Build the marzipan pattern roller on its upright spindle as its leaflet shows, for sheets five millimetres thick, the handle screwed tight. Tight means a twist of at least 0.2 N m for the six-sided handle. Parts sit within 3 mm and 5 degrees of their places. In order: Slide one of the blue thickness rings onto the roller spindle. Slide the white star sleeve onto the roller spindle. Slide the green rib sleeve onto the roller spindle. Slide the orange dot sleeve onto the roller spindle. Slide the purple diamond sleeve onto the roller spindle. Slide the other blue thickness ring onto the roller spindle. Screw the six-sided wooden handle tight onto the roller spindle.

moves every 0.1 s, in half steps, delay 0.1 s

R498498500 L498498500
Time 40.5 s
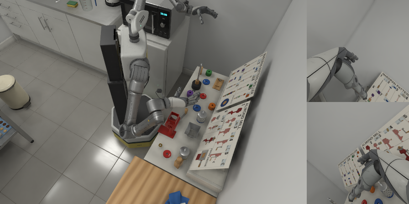C554 R555740445558515580582488444104t509490633i525612635m507613635r489613631e459810416 L607722603551526418414516452104t509510633i525388635m507387635r489387631e491670660

R498496500 L498496500
R498486502e500488500 L498486500e502488500
R498474502e500476502 L496474502e502476502
R496464502e500464502 L496464502e502464502
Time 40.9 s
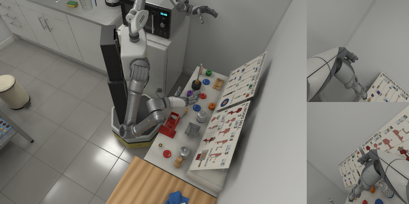C554 R555738446558515580582489444104t509490633i525612635m507613635r489613631e459809416 L607720602551526418414516452104t509510633i525388635m507387635r489387631e491669660

R496456500e502458498 L496456502e500458498
R498444500e505448490 L498444500e496454496
R498446500e505448490 L498446500e498454498
R498452500e502454496 L498452500e500456498
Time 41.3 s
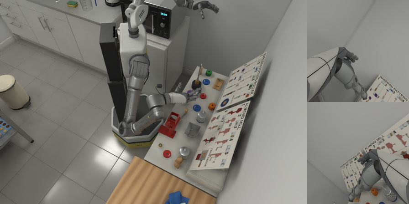C554 R555728446557516580582488444104t509490633i525612635m507613635r489613631e460800415 L607710603551526418414516452104t509510633i525388635m507387635r489387631e491660659

R498456500e500458500 L498456500e502458500
R498456502e500458500 L498456500e502458500
R496454502e500458500 L496454502e500458500
R496458500e500460502 L496458502e502458500
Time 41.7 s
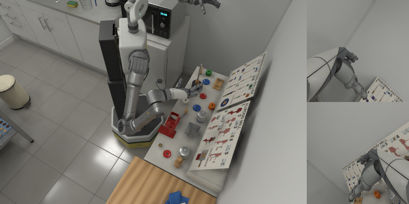C554 R555719446558515580582489444104t509490633i525612635m507613635r489613631e460790414 L607701602551526418414516452104t509510633i525388635m507387635r489387631e491651659

R498458500e500460502 L496458500e502458500
R498456500e500458500 L498458500e502458500
R498454502e502456500 L498454500e502458500
R498458502e500458502 L498456502e502458500
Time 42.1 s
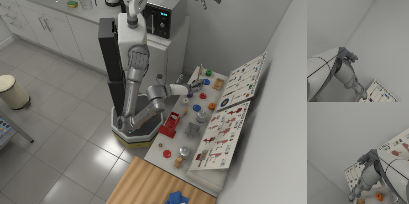C554 R555710445558515580582489444104t509490633i525612635m507613635r489613631e460781414 L607692602551526418414516452104t509510633i525388635m507387635r489387631e490642659

R498456502e500458502 L496456502e502458500
R496454500e500456500 L496454502e502456500
R496454500e500456500 L496454500e502456500
R498456500e500458502 L498456500e504458500
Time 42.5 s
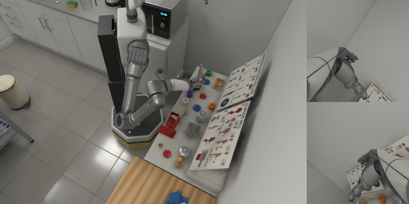C554 R555701446558515580582489444104t509490633i525612635m507613635r489613631e460772415 L607682603551526418414516452104t509510633i525388635m507387635r489387631e490633659

R498462500e499462506 L498462500e506458501
R498472502e497472512 L498472502e508464501
R496482502e499484508 L496482502e506478501
Re500494502
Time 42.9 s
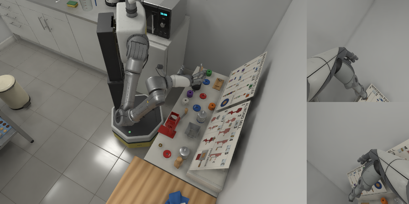C554 R555694446558515580582489444104t509490633i525612635m507613635r489613631e459764416 L607676603551526418414516452104t509510633i525388635m507387635r489387631e491624660

hold
L498498500
hold
hold
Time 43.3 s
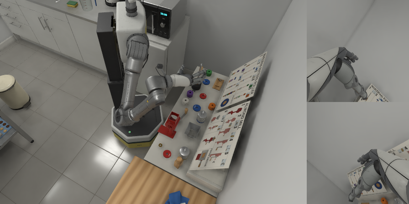C554 R555694446558515580582489444104t509490633i525612635m507613635r489613631e459763416 L607675603551526418414516452104t509510633i525388635m507387635r489387631e491623660

B498498499
B492493496
R496498498 B482484492
B472475488
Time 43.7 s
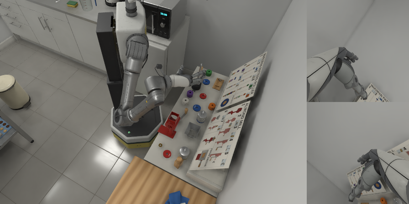C554 R553694444558516580581489443104t509490633i525612635m507613635r489613631e457763415 L606676601550526417413516453104t509510633i525388635m507387635r489387631e491623658

L487490487 B464467484
B458462481
B454459479
B452457478
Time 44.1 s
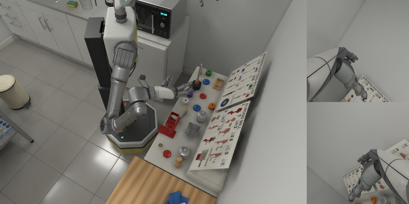C554 R532694423562515577578489439104t509490633i525612635m507613635r489613631e438763402 L593675576546526415411516457104t509510633i525388635m507387635r489387631e482623643

B452458478
B455461480
B461465483
B469471486
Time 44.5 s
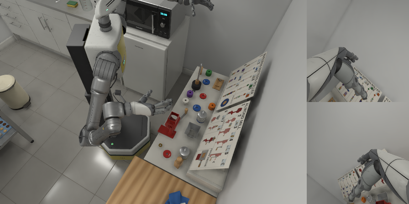C554 R507694399567515573575489434104t509490633i525612635m507613635r489613631e412763384 L577675549541526412409516463104t509510633i525388635m507387635r489387631e471623622

B478479489
B487489494
hold
hold
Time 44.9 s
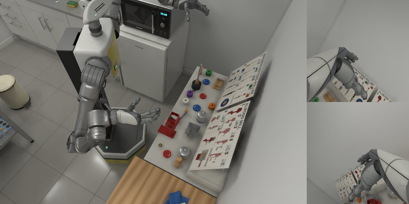C554 R495694390568515571573489432104t509490633i525612635m507613635r489613631e398763375 L569675538538526411408516465104t509510633i525388635m507387635r489387631e464623612

hold
hold
hold
hold
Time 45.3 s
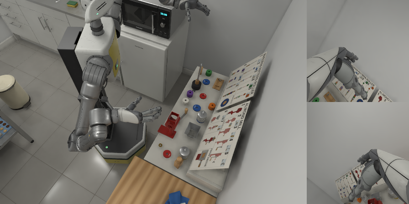C554 R497694391568516571573489433104t509490633i525612635m507613635r489613631e398763376 L571676539538526411408516465104t509510633i525388635m507387635r489387631e464623612

hold
hold
hold
hold
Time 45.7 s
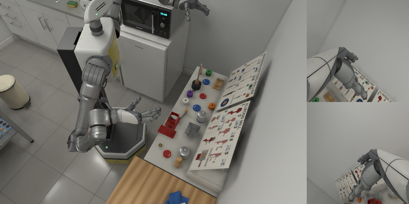C554 R496694391568515571573489433104t509490633i525612635m507613635r489613631e398763376 L570675539538526411408516465104t509510633i525388635m507387635r489387631e464623612

hold
Li499500500m500507500r500502500
Li496500500m499528494r499521500
Li493500500m499553474r499555485
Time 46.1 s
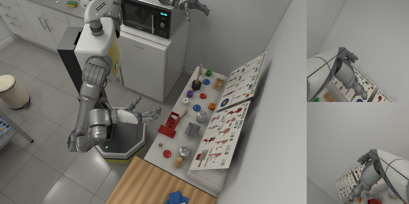C554 R496694391568515571573489433104t509490633i525612635m507613635r489613631e398763376 L570675539538526411408516465104t509510633i524387635m506393635r489389631e464623612

Li493500500m500553451r500562458
Lr501541445
Lr502513459
Lm501502492
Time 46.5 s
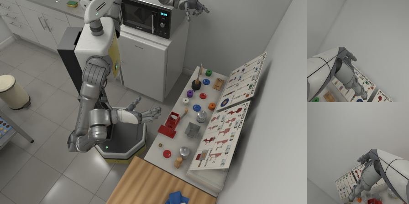C554 R496694391568515571573489433104t509490633i525612635m507613635r489613631e398763376 L570675539538526411408516465074t509510633i517388634m506452587r488456582e464623612

Lm501501494r501500494
hold
Lm500500498
hold
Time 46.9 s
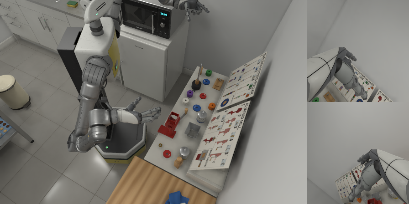C554 R496694391568515571573489433104t509490633i525612635m507613635r489613631e398763376 L570675539538526411408516465074t509510633i516388634m507453580r490457571e464623612

L496498504
L495494510
L492490519498502502500e485508517
L489488531496506504500e476514528
L486486543494506505500e467522539
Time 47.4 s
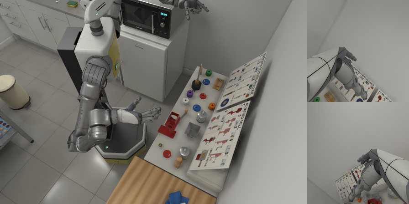C554 R496694391568515571573489433104t509490633i525612635m507613635r489613631e398763376 L569674541537526411407515466074t509510633i516388634m507453580r490457571e462624614

L483490552495506509500e462532548
L479496556495508510500e459542556
L475506560495510514500e458554564
L475520562496510518500e460568568
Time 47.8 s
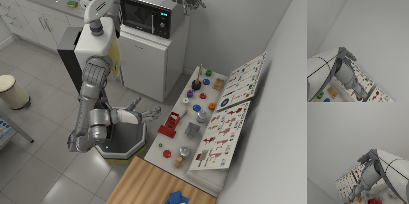C554 R496694391568515571573489433104t509490633i525612635m507613635r489613631e398763376 L566673552530524408405507470074t509510633i516388634m507453580r490457571e454630623

L477536560496510522500e468582567
L479554552496510526500
L483572540499508530500e494610563
L490588523503508534500e515614551
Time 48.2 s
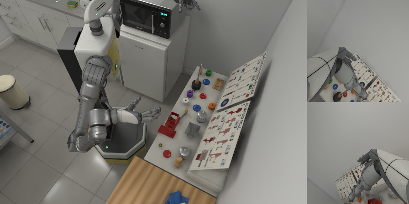C554 R496694391568515571573488433104t509490633i525612635m507613635r489613631e398763376 L561682564519526405403489477074t509510633i516388634m507453580r490457571e447648638

L498602502507508535500e536622541
L506610481513508535500e555624529
L515612461517506535500e575620513
L521608444523502532500e592610496
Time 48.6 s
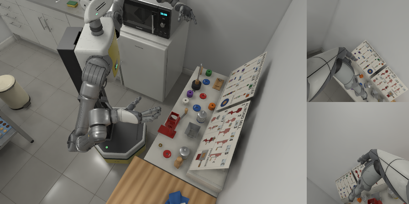C554 R496694391568516571573488433104t509490633i525612635m507613635r489613631e398763376 L561705563506535407408466481074t509510633i516388634m507453580r490457571e453673647

L525598425528500526500e606594478
L530582411534498519500e619578461
L533564403537496513500e626564447
L533546401538492503500e628548430
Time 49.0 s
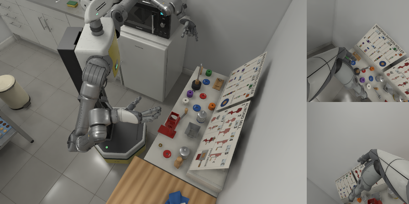C554 R496694391568516571573488433104t509490633i525612635m507613635r489613631e398763375 L567726547498554416416454473074t509510633i516388634m507453580r490457571e475693643

L531526399538490495500e623528421
L527506401535488487500e613514416
L524490406530486481500e601500415
L518480412526486476500e590492412
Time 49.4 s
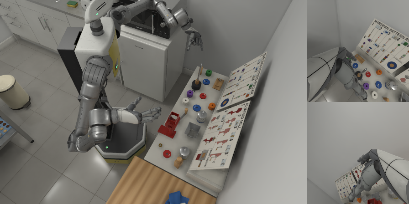C554 R496694391568516571573489433104t509490633i525612635m507613635r489613631e398763376 L575731527506574433417467456074t509510633i516388634m507453580r490457571e501700628

L513470421522488474500e577484417
L508464431516490474500e562480426
L503466444512492475500e548480435
L500470456508494479500e536482449
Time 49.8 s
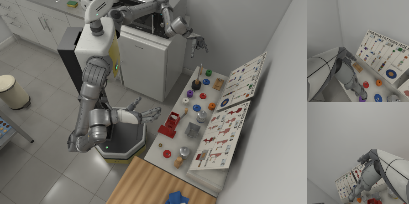C554 R496694391568515571573489432104t509490633i525612635m507613635r489613631e397763376 L579726511526580445417489445074t509510633i516388634m507453580r490457571e518697611

L497476470507496483500e525488462
L497486484503496490500e516494474
L497492494
hold
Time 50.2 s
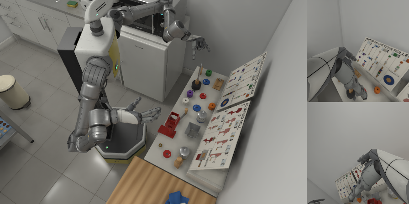C554 R496694391568515571573489433104t509490633i525612635m507613635r489613631e397763376 L579722505536579450418500442074t509510633i516388634m507453580r490457571e523694602

hold
hold
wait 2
L494498505
hold
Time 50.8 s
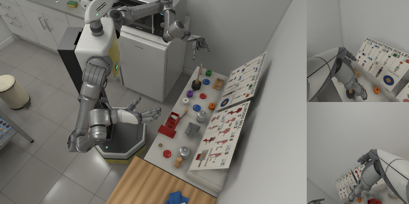C554 R496694391568515571573489433104t509490633i525612635m507613635r489613631e398763375 L579721505535579450418500442074t509510633i516388634m507453580r490457571e524694602

hold
hold
hold
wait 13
Re520510504
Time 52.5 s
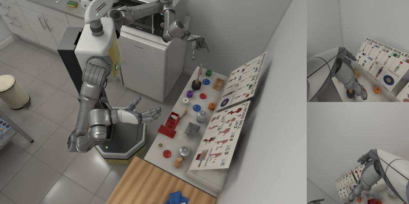C554 R496694391568515571573489433104t509490633i525612635m507613635r489613631e398763375 L579721505535579450418500443074t509510633i516388634m507453580r490457571e523694602

Re555528511
Re582540517
Re594538516
Re598530515
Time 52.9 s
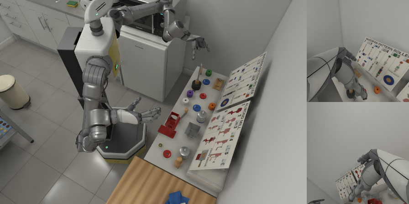C554 R496694391569515571573489432104t509490633i525612635m507613635r489613631e407768378 L579721505535579450418500442074t509510633i516388634m507453580r490457571e523694602

Re598524513
Re573514510
hold
hold
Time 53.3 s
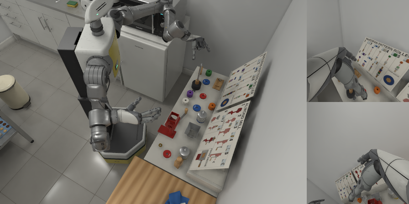C554 R496694391569515571573489432104t509490633i525612635m507613635r489613631e425774382 L579721505535579450418500443074t509510633i516388634m507453580r490457571e523694602

hold
hold
hold
hold
Ri498500500m499486499r500495501
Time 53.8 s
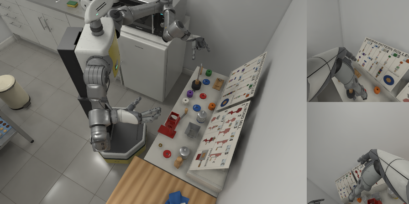C554 R496694391568515571573489433104t509490633i525612635m507613635r489613631e426774381 L579721505535579450418500442074t509510633i516388634m507453580r490457571e523694602

Ri495500500m498458489r499471498
Ri493500500m500441463r499437474
Ri494500499m501454449r500440447
Rm502480461r505468450
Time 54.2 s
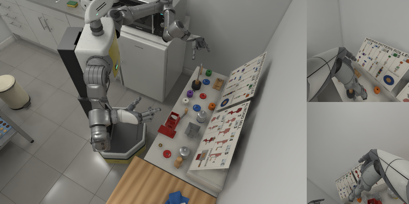C554 R496694391568515571573489433078t509490633i519612635m505557609r485560616e426774381 L579721505535579450418500442074t509510633i516388634m507453580r490457571e523694602

Rr502493472
Rm500500495r500498491
Rr500500494
hold
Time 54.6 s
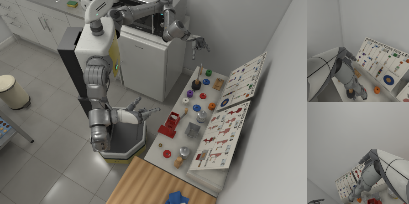C554 R496694391568515571573489433072t509490633i517608636m506547581r490542575e426774381 L579721505535579450418500443074t509510633i516388634m507453580r490457571e523694602

hold
hold
R498496504502498500500
R503488510508496497500
R505480516516492495500e510500499
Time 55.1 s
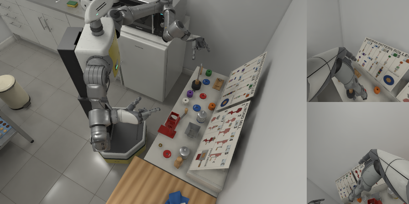C554 R496694391568515572573489433072t509490633i517608636m506547580r489543571e426774381 L579721505535579450418500443074t509510633i516388634m507453580r490457571e523694602

R510472521523488492500e508500499
R512464525531484491500e512500499
R513454531541478490500e518500498
R515448533549472490500e518500498
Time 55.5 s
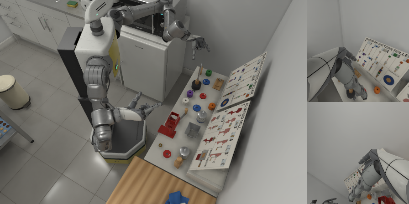C554 R499688395562500578578496438072t509490633i517608636m506547580r489543571e428773381 L579721505535579450418500442074t509510633i516388634m507453580r490457571e523694602

R515442533559468491500e520500498
R517438529568464494500e522500500
R518434524576456499500e526498498
R522434518585450502500e526498500
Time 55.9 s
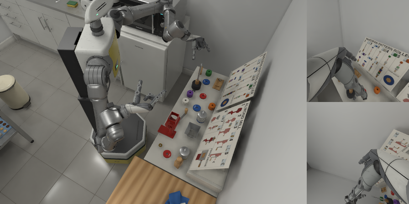C554 R502674401543463583590513459072t509490633i517608636m506547580r489543571e432773380 L579721505535579450418500442074t509510633i516388634m507453580r490457571e523694602

R527440508593444510500e526500502
R536446499600438517500e528500501
R549458490606434523500e530498501
R569474482611430530500e530498501
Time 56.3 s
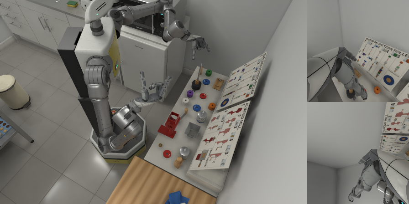C554 R507660402519418554595530513072t509490633i517608636m506547580r489543571e437771379 L579721505535579450418500442074t509510633i516388634m507453580r490457571e523694602

R587494480616426538500e530496499
R605518483619424546500e530494499
R622548489621424551500e528494499
R633576502623424555500
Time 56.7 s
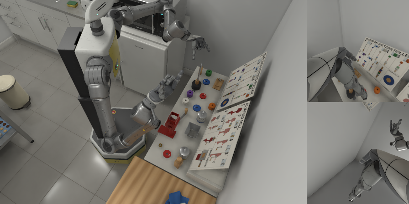C554 R525657395532406489562512577072t509490633i517608636m506547580r489543571e444771379 L579721505535579450418500442074t509510633i516388634m507453580r490457571e523694602

R634592536618420560500
R626590583608410563500
R609578623600402563500e556462473
R590570634598408565500e562454470
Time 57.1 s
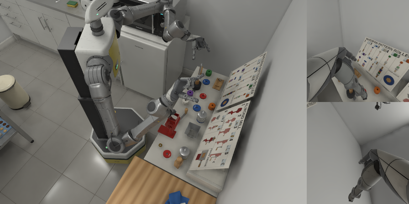C554 R555676401581456462516454587072t509490633i517608636m506547580r489543571e452769379 L579721505535579450418500442074t509510633i516388634m507453580r490457571e523694602

R572564610600432567500e560456477
R559564581601458569500e557460485
R548566566597474570500e555462489
R538572563593486570500e555462491
